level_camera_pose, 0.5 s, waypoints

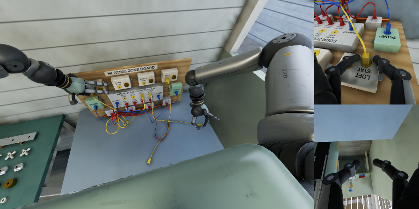R 269 589 275, 27 81 -52, 93 -8 36, 25, tips 0 -22 145, 23 102 129, 0 21 146, -23 103 129. L -371 437 403, 13 90 41, -97 20 -12, 25, tips 0 22 145, 23 -102 130, 0 -21 147, -23 -101 131. Base. Camera 775, 0 80 60, 100 0 0
R567647319527581448593492536025t500500500i500500500m500500500r500500500 L407609351513590541403520488025t500500500i500500500m500500500r500500500 B500500500

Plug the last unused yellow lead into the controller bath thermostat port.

L408606344513590541403520488026t500501500r500499499
